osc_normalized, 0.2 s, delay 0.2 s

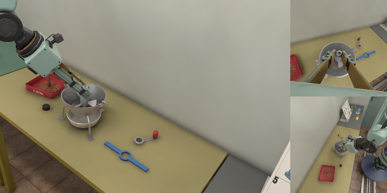R 650 159 157, 57 -31 -76, -47 -88 0, 28. Camera 71 -470 714, 71 44 -55, 59 -80 12

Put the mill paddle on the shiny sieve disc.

[0.002, -0.001, -0.008, 0.000, 0.000, 0.000, 0.99]
